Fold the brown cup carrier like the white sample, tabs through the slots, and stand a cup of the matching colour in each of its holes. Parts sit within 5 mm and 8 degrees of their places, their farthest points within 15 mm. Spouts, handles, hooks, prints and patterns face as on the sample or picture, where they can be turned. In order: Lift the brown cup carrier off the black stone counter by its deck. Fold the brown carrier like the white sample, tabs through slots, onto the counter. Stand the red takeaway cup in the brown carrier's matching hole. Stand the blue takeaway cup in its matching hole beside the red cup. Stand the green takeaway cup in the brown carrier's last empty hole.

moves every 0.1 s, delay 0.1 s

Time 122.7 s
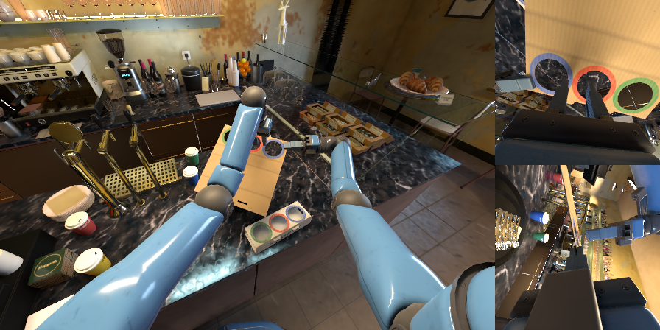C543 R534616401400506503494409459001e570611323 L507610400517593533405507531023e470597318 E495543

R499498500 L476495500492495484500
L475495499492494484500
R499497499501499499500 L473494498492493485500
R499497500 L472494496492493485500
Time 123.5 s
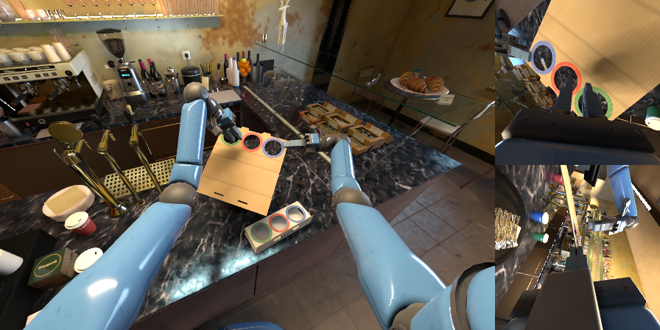C543 R534615401400507501493410457001e570609324 L483605398554581520416555505023e445604321 E495543

R498495500501499500500 L467500489492493485500
R498495500501499499500 L466502486493493485500
R498494500502499499500 L465505482493493485500
R498493500502498499500 L464508479493494484500
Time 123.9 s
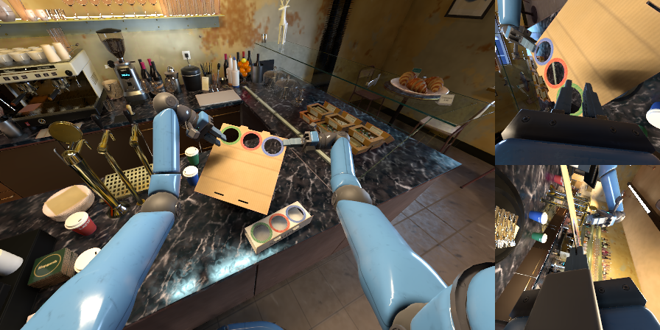C543 R533613401400508500493410456001e570607324 L469605394568571518429570490023e435610317 E495543

R498493500502498499500 L465512477495496484500
R498492501502498500500 L466516475496498484500
R498493501501498500500 L470519474499501483500
R498492501502499499500 L476521474503504484500
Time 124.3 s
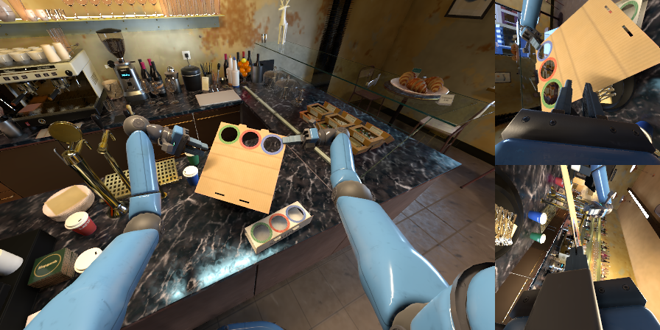C543 R532610402400509497493412453001e570604326 L454611384582554518450584479023e422622308 E495543

R498493501502499499500 L481521477506506485500
R499495500 L486520481508507487500
R499496500501499500500 L490519484511507488500
R499497500 L492517487513506489500
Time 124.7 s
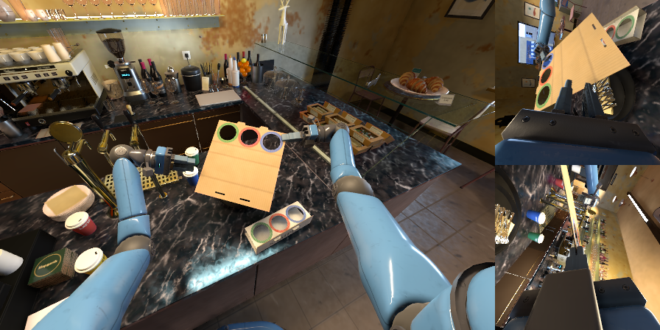C543 R531607402401510496493413451001e570601328 L444621373595529514472596492023e417633295 E495543

R500497500501499500500 L494515490514505490500
R500498500 L496513492514505491500
R499498500 L497512494515504491500
R499498500500500499500 L497512495516503491500
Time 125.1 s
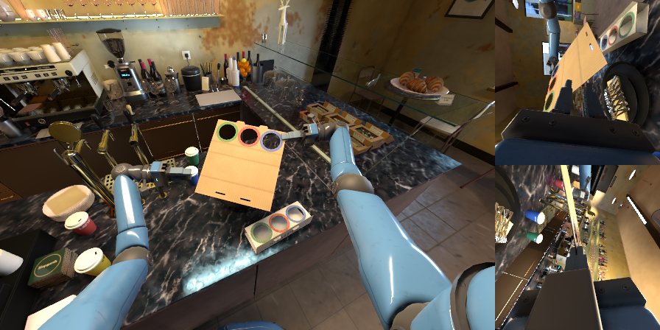C543 R531606403401511495494414450001e569599328 L441628369599511511487598516023e416637291 E495543

L497511496516502491500
L498510496516501492500
L498509497515500493500
R500499500 L498508498513500493500
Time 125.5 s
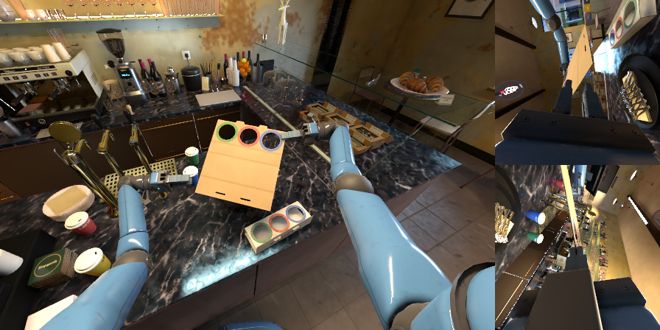C543 R531606403401512495493414450001e569599328 L440633367599495509501592539023e416637289 E495543

L498506498511500495500
L499504499508499497500
L500502499504499498500
hold
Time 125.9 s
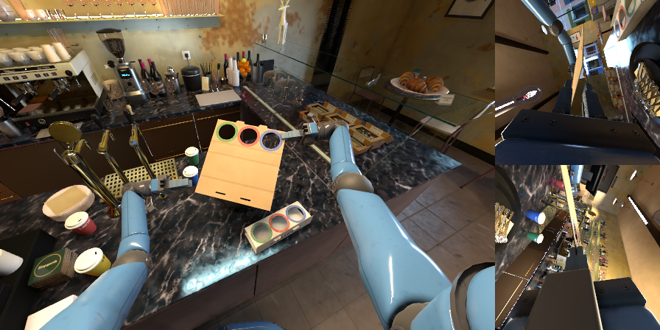C543 R531606403401512495493414450001e569599328 L439635366599487509507585553023e416637289 E495543

hold
hold
L502499500
L505499501499501500500
L509498501
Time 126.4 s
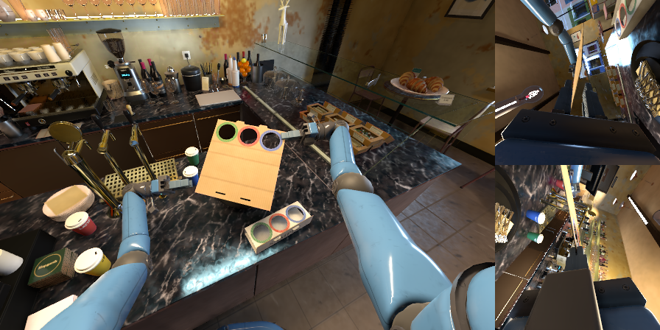C543 R531606403401512495493414450001e569599328 L440635366599486508507585553023e416637289 E495543

L514497501
L518497501499500501500
L519497501
L516497501
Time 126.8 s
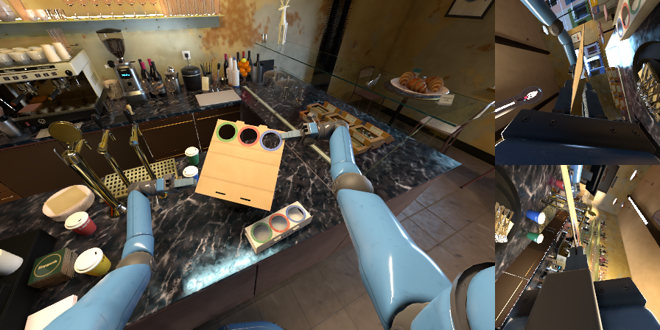C543 R531606403401512495493414450001e569599328 L446634367599487508507585552023e419639289 E495543

L513498500
L509499500
L505499500
L502499500
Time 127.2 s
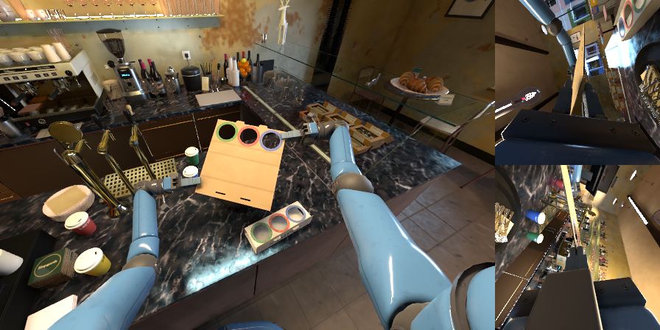C543 R531606403401512495493414450001e569599328 L452633367599487508507586551023e422640288 E495543

hold
L500500500500500500477
hold
hold
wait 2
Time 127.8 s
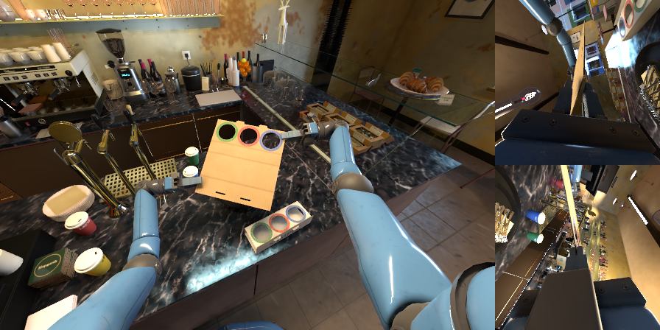C543 R531606403401512495493414450001e569599328 L452634368599487508507586551021e422640288 E495543

hold
hold
hold
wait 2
R501500498502499500500 L501501499499500500500
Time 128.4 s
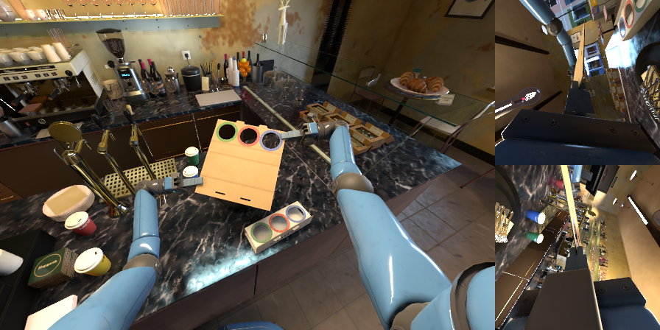C543 R531606403401512495493414449001e569599328 L452633368599487508507586551001e422640288 E495543

R501501497505499499500 L501503498497500501500
R502502496508500498500 L503505498493499502500
R503503494511500497500 L504507497491499502500
R504503492514500497500 L505509497489499503500
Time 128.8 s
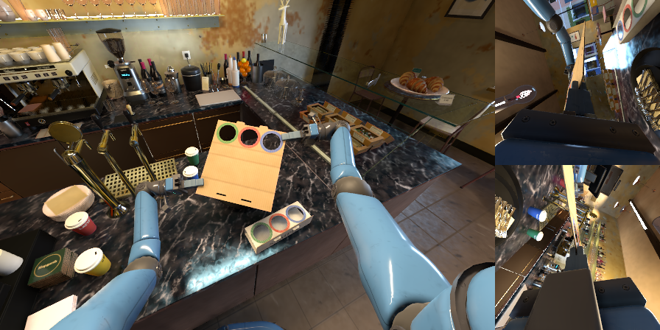C543 R531607401401515496490421440001e570604326 L453636367599490510505590543001e423642286 E495543

R504505491516499497500 L506511497487498503500
R504505491517499496500 L507512497487498503500
R504505490517500496500 L507511497486498503500
R504506490517500496500 L506511498486498503500
